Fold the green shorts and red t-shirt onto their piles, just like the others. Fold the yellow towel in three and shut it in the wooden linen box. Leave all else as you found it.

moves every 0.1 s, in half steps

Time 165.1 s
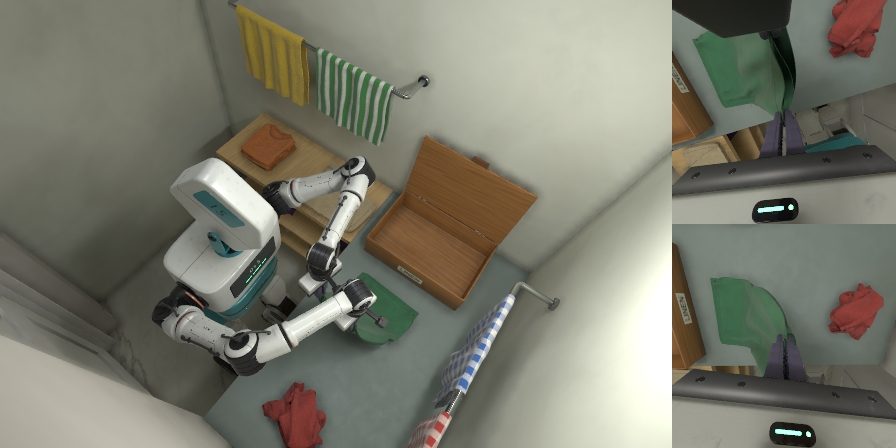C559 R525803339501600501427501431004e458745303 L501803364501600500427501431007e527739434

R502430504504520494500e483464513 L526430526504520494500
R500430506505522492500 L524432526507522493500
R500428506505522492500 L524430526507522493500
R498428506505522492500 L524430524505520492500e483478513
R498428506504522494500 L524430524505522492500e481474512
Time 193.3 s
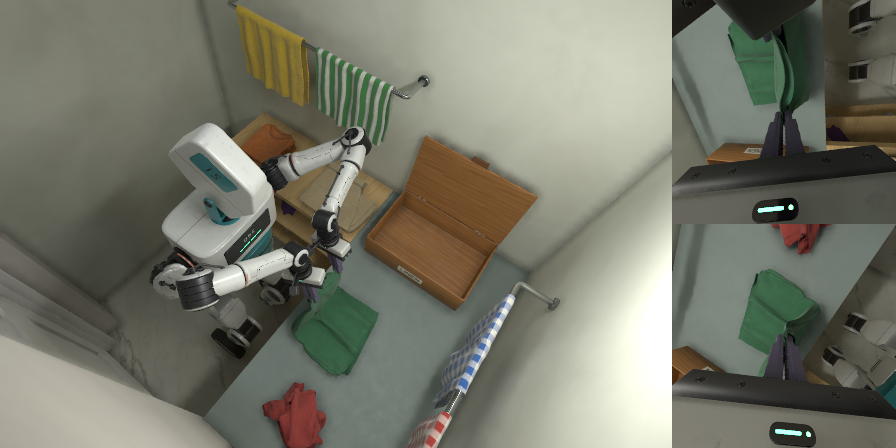C559 R496823365521597485407524526004e430723333 L516823393521597485422526557005e527748474

hold
hold
hold
hold
R502502498 L502502498
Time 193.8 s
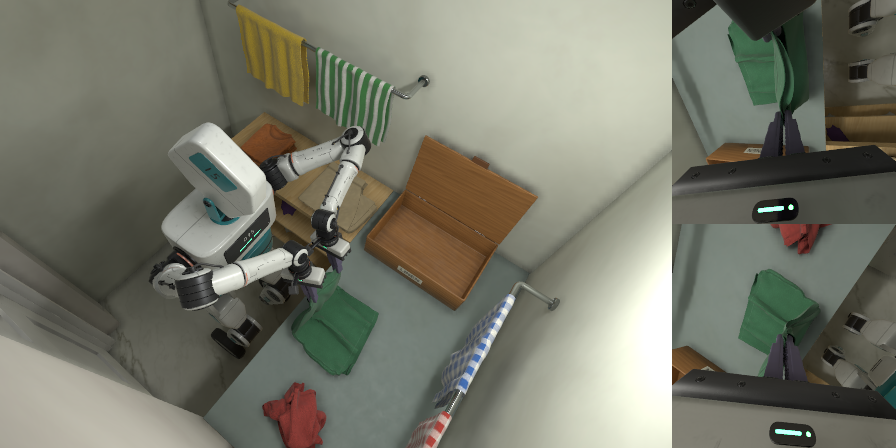C559 R496823365521597485407524526004e430723334 L516823393521597485422526557005e526748474

R506506495 L506506495
R513512491502502502500 L513512491502500502500
R519518488502504502500 L517516487
R524524482504506502500 L524524482502500502500
R528526478504508502500 L530528478502500502500
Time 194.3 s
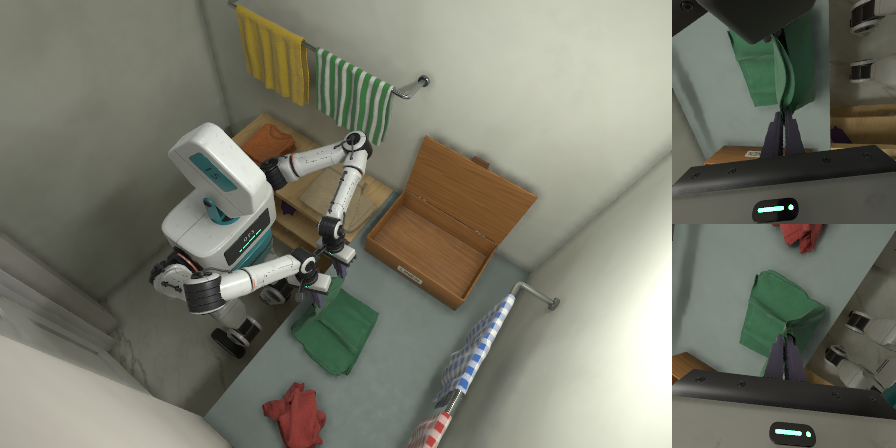C559 R501828362519597486407522530004e433726332 L521828389519597486422524557005e528750471

R530530474504508502500 L532530477502500504500
R532532477504506502500 L532530477504500504500
R532532477504506502500 L532530477
R532530475504508502500 L532532477502500502500
R532530477504508500500 L532532477502500504500e504514474
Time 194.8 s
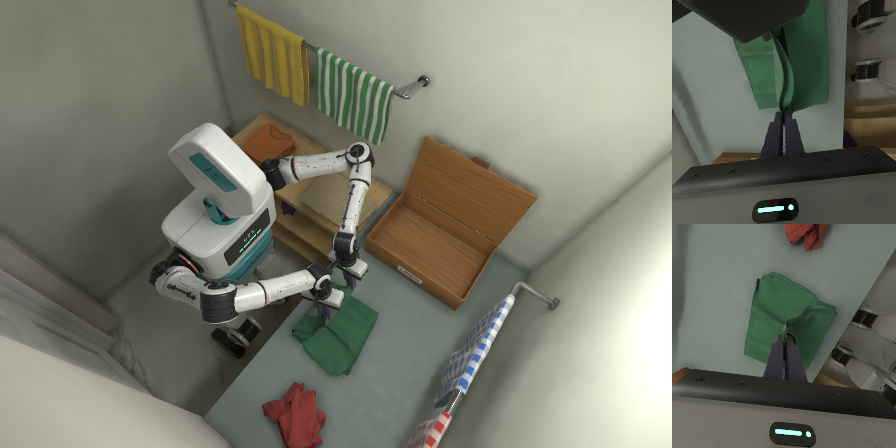C559 R509835355515598488409518536004e441735330 L529835383516598489421520558005e530756464

R532532477504508500500 L532532477502500504500
R532532475502506500500 L532530475
R532530475500506500500 L532530477
R534530477500508498500 L534532477
R534530477500508496500 L534532475
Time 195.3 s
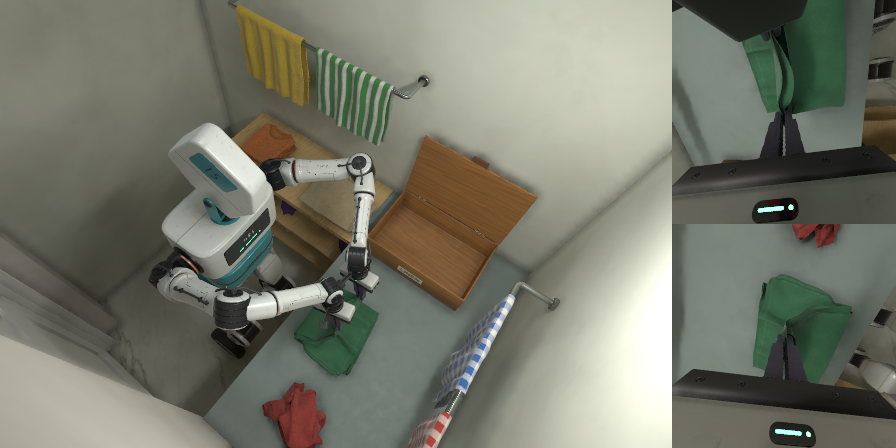C559 R519845348514598489412517544004e447744329 L539845376514598490420518558005e532761457

R532532475500508496500 L532532475498500498500
R532532475500508498500 L532530475
R534532477500506498500 L532530477
R532532477500506496500 L532532477498502498500e500518476
R532532477498508496500 L532532477e498514474
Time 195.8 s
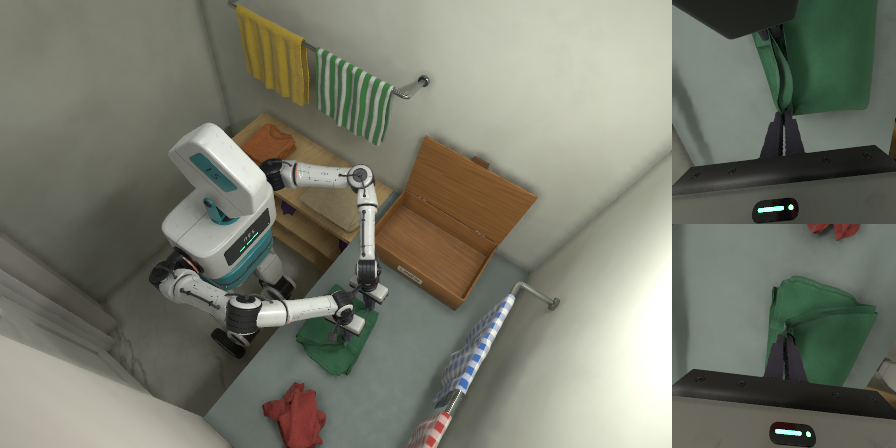C559 R528854341516598489415519549004e452753329 L548854369515598488421519558005e532767450

R530530476498508498500e516540499 L530530476498500498500e496518474
R526526480500506498500e511542493 L526526482
R521520484500506496500e507532493 L521520486
R515512489e506518498 L515512489
R508506495 L507506493500500498500
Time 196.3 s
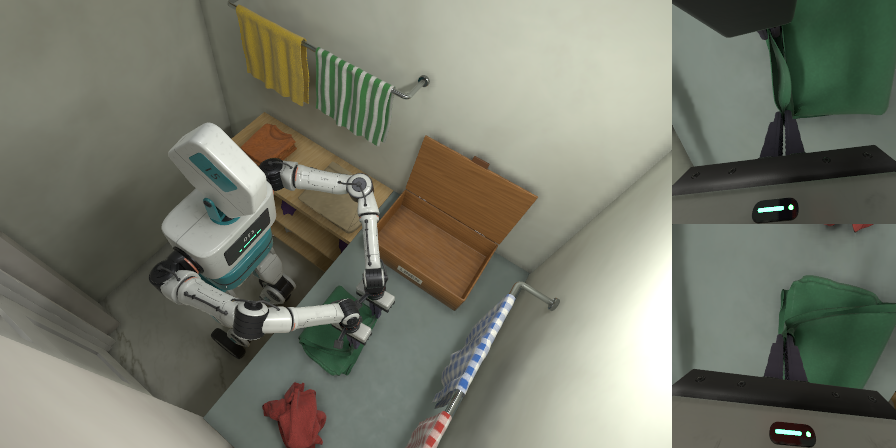C559 R533860337517598488418521553004e456762328 L554860365516598488421520558005e532772445

R504504498 L502504496
R502502500500502500500
hold
hold
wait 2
R500500498 L502500500
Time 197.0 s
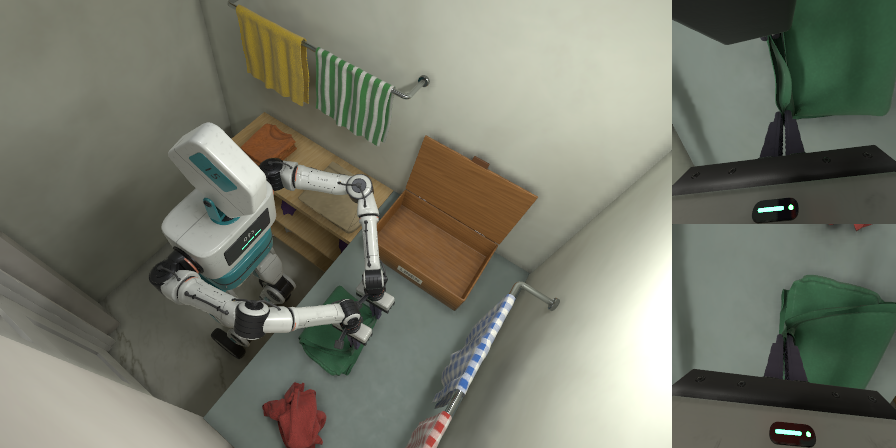C559 R534860337517598487418521554004e456763329 L554860365517598488421521558005e532772444

R502502496502502500500 L504502498500500502500
R506506495504502502500 L508508497502500504500
R511510493504502504500 L512510495504500504500
R513514489503504506500 L514514495504500504500
R513518487505504506500 L517518493503500506500
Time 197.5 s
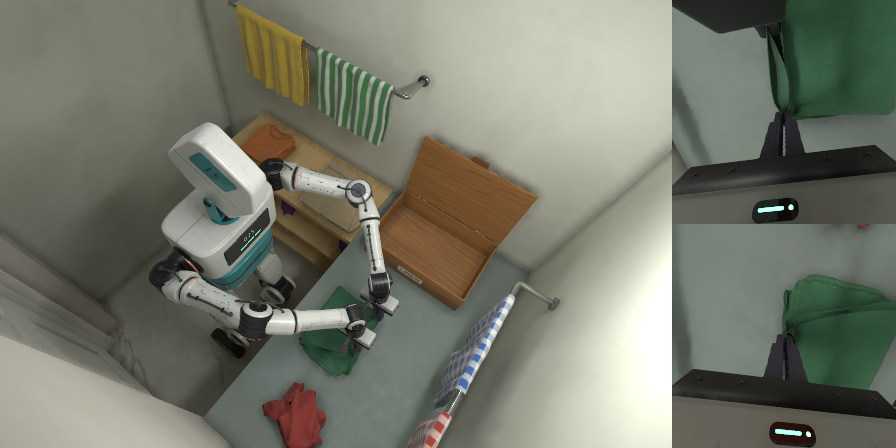C559 R536862335513599490419517556004e458768330 L556862364513599490420517558005e531775441

R513520487505504506500e509552507 L519520493505500506500
R513522487505504506500 L517522491505500506500
R511524487505504506500 L517522493505500506500
R511522489503502506500 L514522495505500506500
R509520491502502504500 L512520495
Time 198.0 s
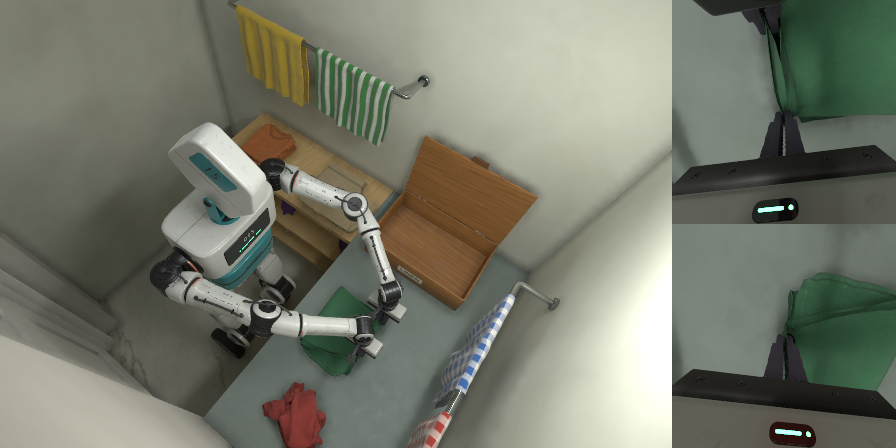C559 R539869332506600496420507559004e462782336 L561869362505600495419507559006e528782432

R507516493502502504500 L510516497504500502500
R504512494 L508512499
R500508496500500502500 L506508500
hold
R500502498 L504502502
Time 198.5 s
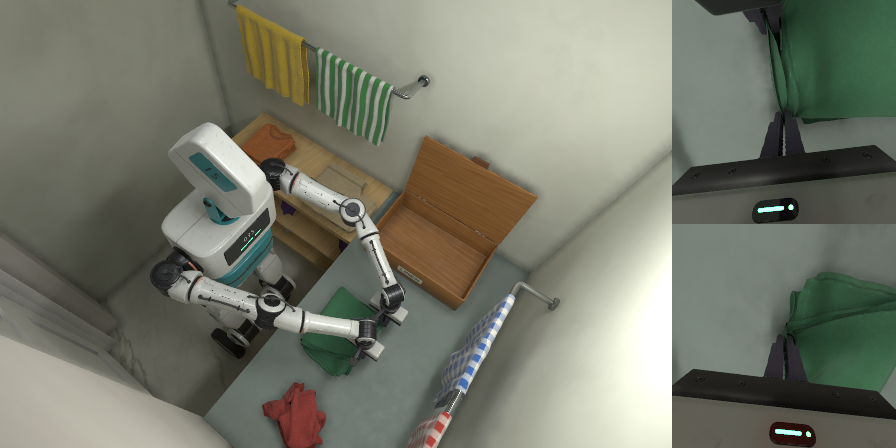C559 R540871332505600497420505559004e464789343 L562871361504600496419506559006e526785429

hold
hold
R500500498500500500521 L502502502502500500520
hold
R498500498
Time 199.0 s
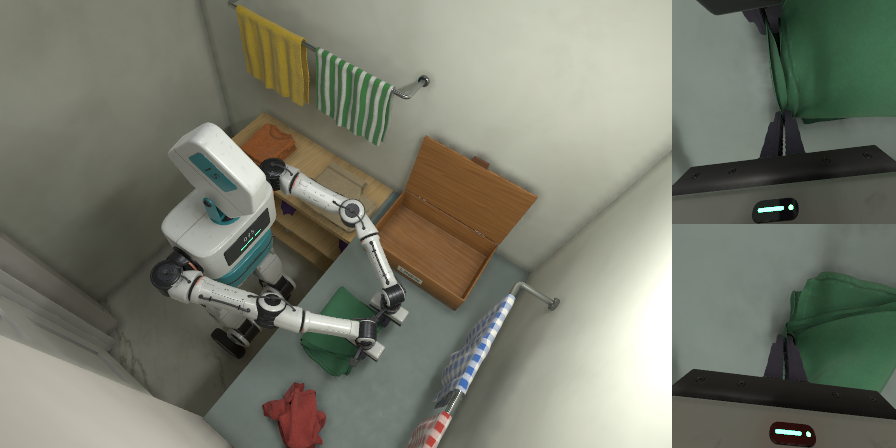C559 R540871332505600497420505559004e464790344 L562871361503600496419505559006e526785428

hold
L502500502
hold
hold
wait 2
R502500498498500498504 L502500498498500498503
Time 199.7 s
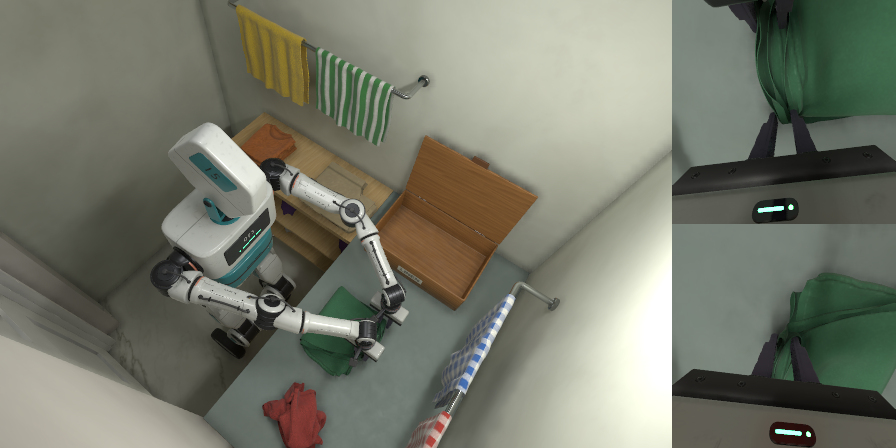C559 R540871331505600497420505559025e464789343 L562871361504600497419505559026e526785428

R506500497496500496514 L506500497497500494514
R511498493493500491500 L511500493493502489500
R517498487489498487527 L515500487489500485527
R526498482486500481500e485478463 L526498482488500481500
R532498479484500479508e485486469 L530498476484500479504
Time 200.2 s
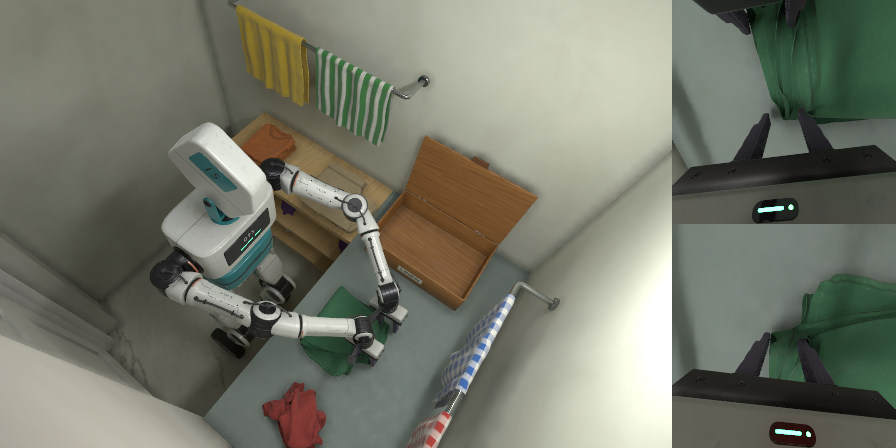C559 R545871328517598487421522558056e462784335 L567871358518598488421522558057e528783433

R536494475486500479500 L534496473484500479500e505490512
R538494473486500481504 L536494473486502479504e502490500
R534488475486500481500 L534488473486502481500
R528484480487500483500e493490485 L528482478485500483500
R519470486493500487500e493488483 L519470488
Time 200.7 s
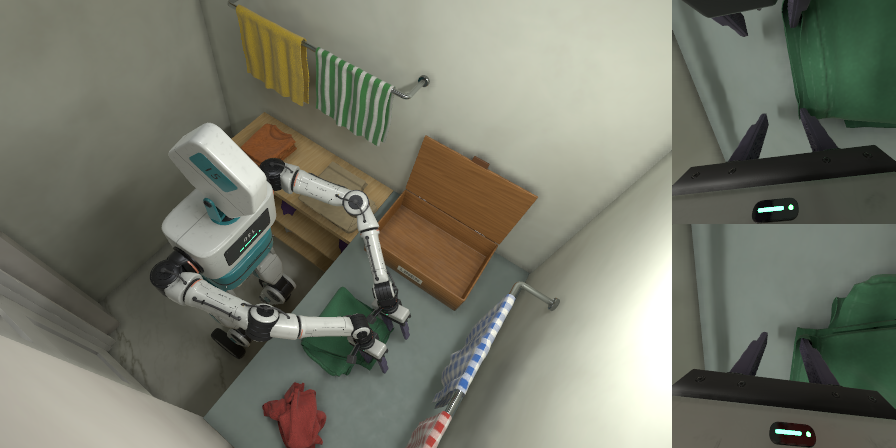C559 R554867322533591475427542554061e460782332 L576867351534591475427543554061e529781435

R509462493e493484485 L508462495496500496500
R500456496500500500500e499478492 L500458498500500500500
R494458502502500504503 L496458504504500504503
R488464505505498508500 L487462507505500508500
R482464505505500508500 L483464511507500509500
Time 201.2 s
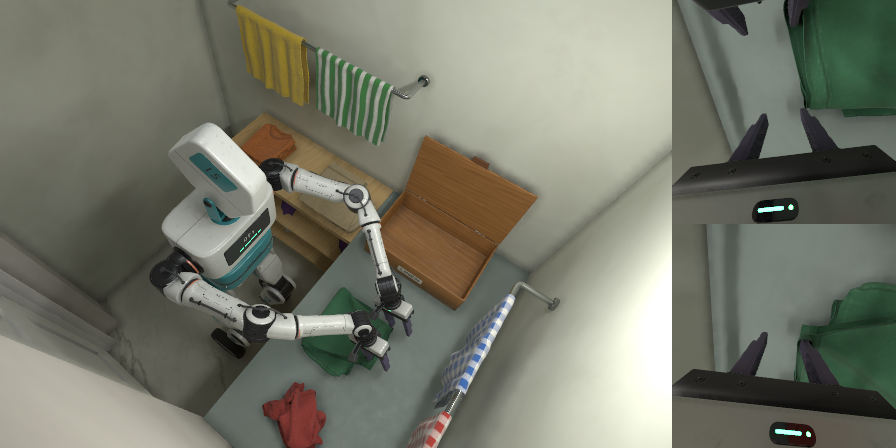C559 R552856322531592477425538554060e459776330 L574856352531592477426539555061e530776436

R471468508505500508500 L479468516507500509500
R467470509505500508500 L474472518505500506504
R465476509505500506500 L472476520505500506500
R463480511505500506500 L470478520505500506500
R461482511505500506500 L468482521505500506500
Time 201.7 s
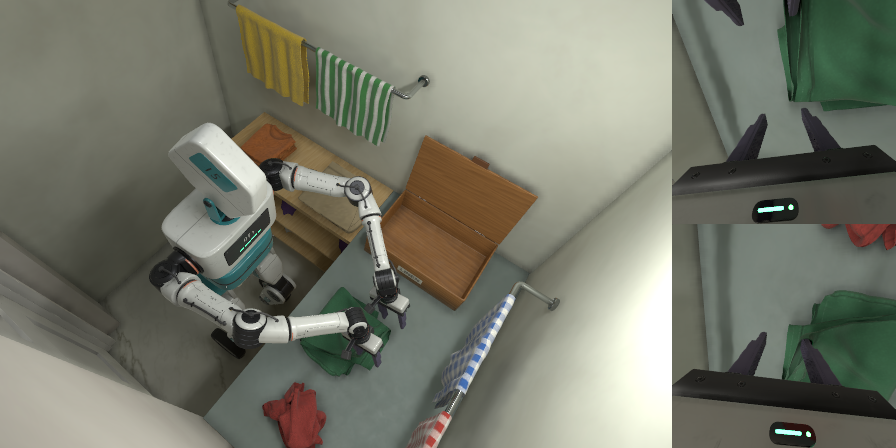C559 R544850324526595481423532556064e455768324 L568850356526595481424532557065e530770440

R461484513505500506503 L468486521505500506500e501480516
R461486513505500506500 L468488521503500506503e501478514
R459488511503500506500 L468488521503500506500e503484518
R459490513503500506500 L468490523503500506500e503486518
R459492513503500506500 L466492523503500506500e503488518
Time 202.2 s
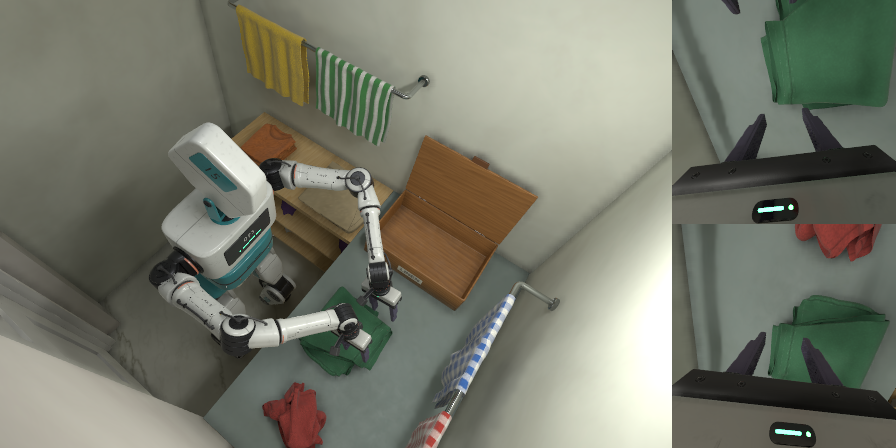C559 R533846327521597485422526557067e449762318 L559846362521597484423526558068e531765445

R457494513503500506500 L466494523504500504500
R459494513504500504500 L466494523504500504500
R459496513504500504500 L466494523504500504500
R459496513503500506503 L466496523504500504503
R459498513503500506500 L466498523504500504500
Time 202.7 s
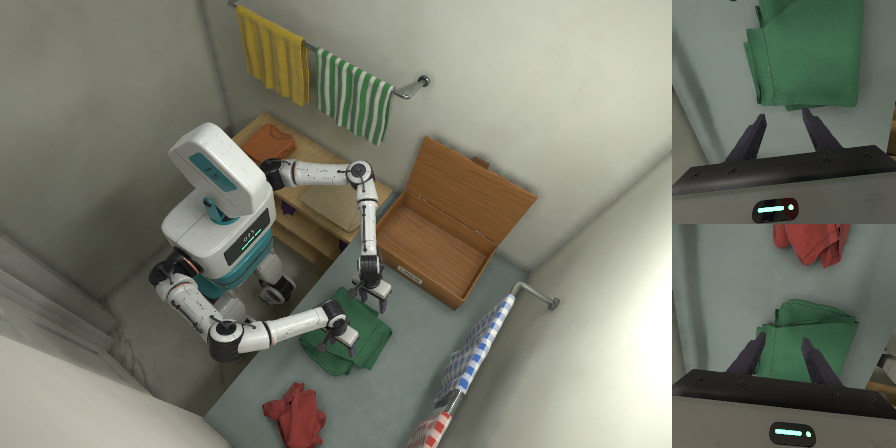C559 R520844331516598488421520558067e443757313 L548844370517598488421521558068e531763451

R461498513 L468498521504500504500
R465498511502500502500 L472498518504500504500
R473500508502500504500 L479500516
R482502505 L485500511502500502500
R490500503502500502500 L492500505
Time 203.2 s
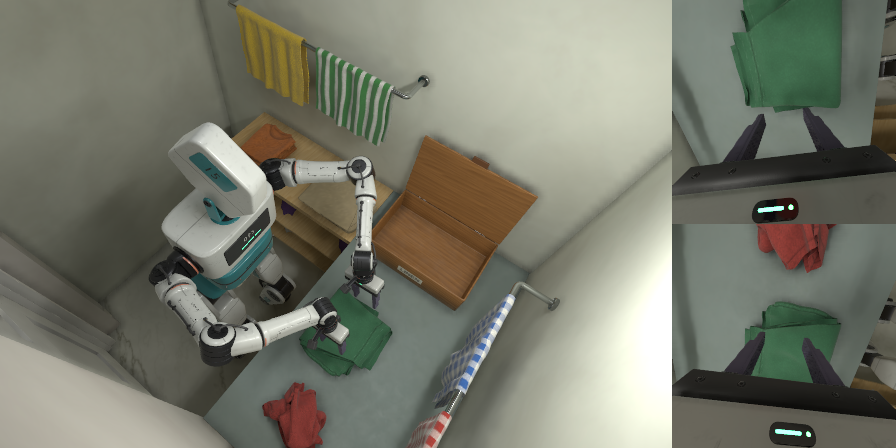C559 R513844333514598489420518558070e439755310 L542844374515598490421518559071e532762454

R496500502 L496500502
hold
hold
hold
R498500500500494500500 L500502500
R496502502500486502500 L498502502e498494500
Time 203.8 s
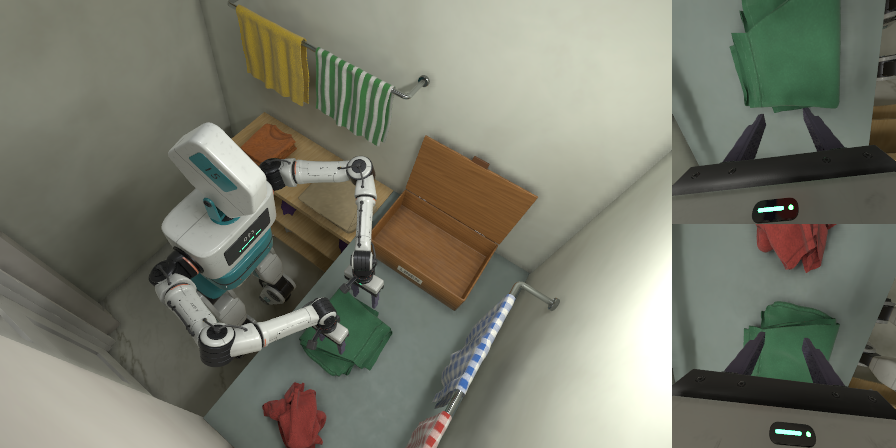C559 R512844333514599490420517558070e438755310 L542844374514598490421518559071e532762454

R494504503500474504500 L496502502
R492506505500462504500 L496504502500500502500
R489510507500448506500 L494506503
R487512507499438508503e495510492 L492508505
R483512509499432508500 L490510505502500502500
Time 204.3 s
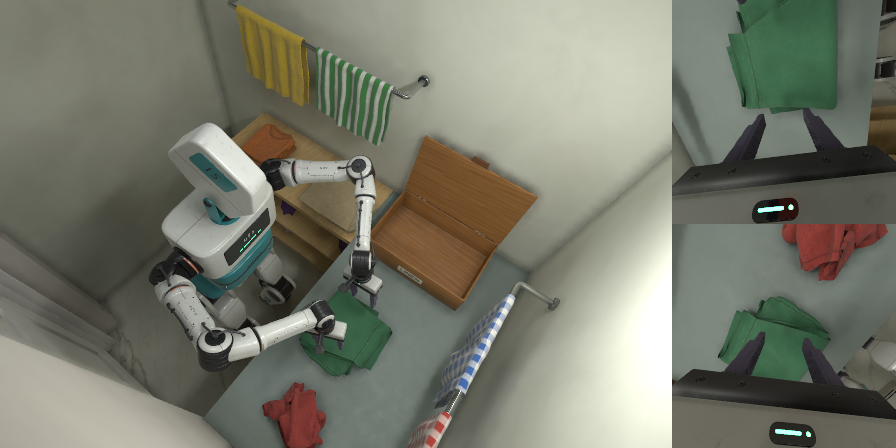C559 R510846335512599494404513525070e437758307 L541845375514599490421517559071e532761455

R483512511497430508500 L489510507
R483514511497430508500 L487512507
R481514510499430508500 L487512507502500502503
R483514511499428508500 L485512507
R483516511499428510500 L485512507
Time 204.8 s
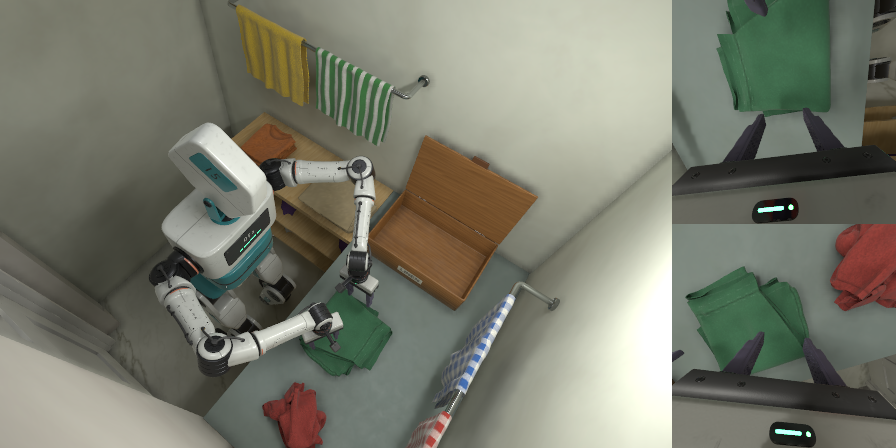C559 R505850338506600500412505453073e436762305 L537849376512599491420515559073e532763455

R483514513499430510500 L485514509
R481514512497430508500 L485514511502500502500
R483516511496430504500 L483514511
R485518511496430502500 L481516510502500502500
R485516513496428500500e498502498 L481518510
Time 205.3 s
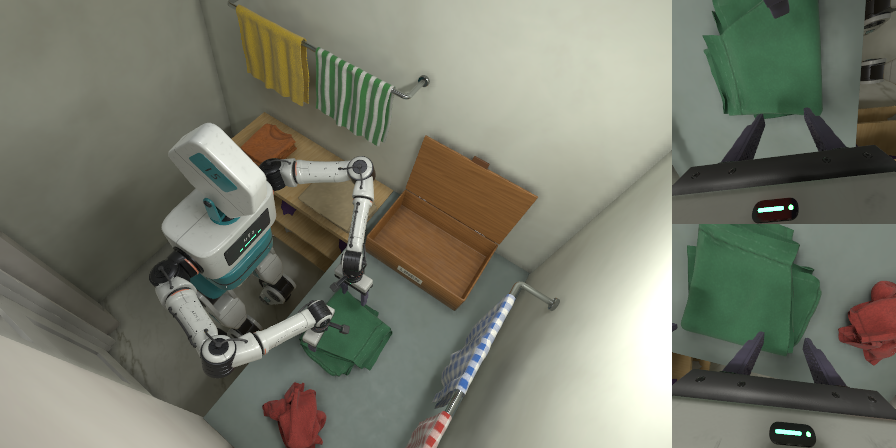C559 R500854341500600498460499408073e438766305 L532853379511599492420513559074e532764456

R485516513496428500500 L481518510502500502500
R485518513496430500500 L479518512e500500500
R487520513496430500500 L479520512502500504500e500500502
R485518515496430500500 L477520512
R485518515496430500500 L475522514
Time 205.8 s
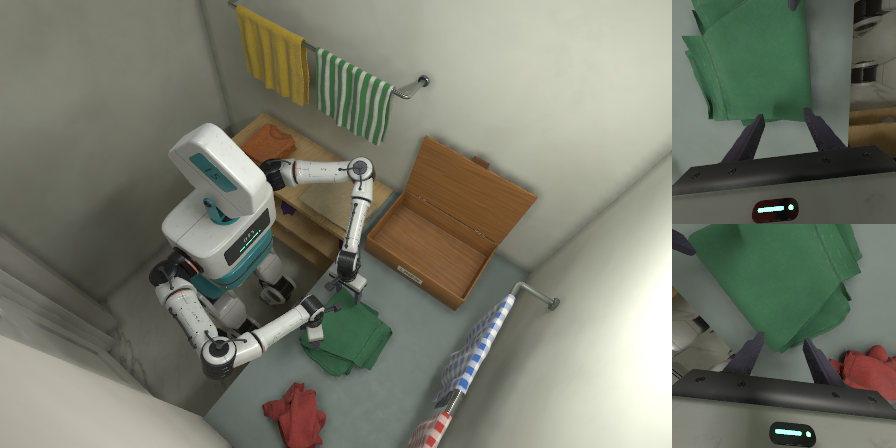C559 R496859345503600495527495404073e437768305 L527858382508599494420511559074e532765456

R487520515496430500500 L475524516502500502500
R487520515496434500500 L477522514
R489516515496444500500e500498500 L481518512
R491512511498456500500 L483516511500500502500
R495508508498470500500 L487512507
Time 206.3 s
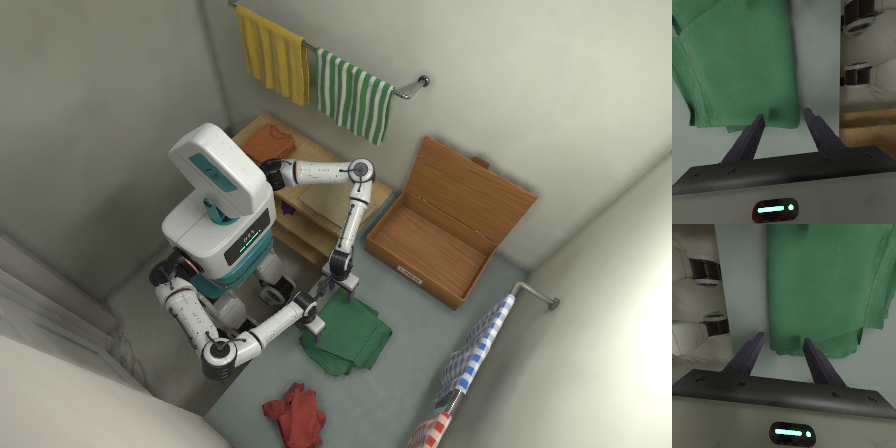C559 R493863348506600494572492432073e437769304 L521863386508600494420509559074e533767457

R496506504500482500500 L492506503
R498504504500492500500 L498502502
R500500502500498500500
R500500500
L500500500
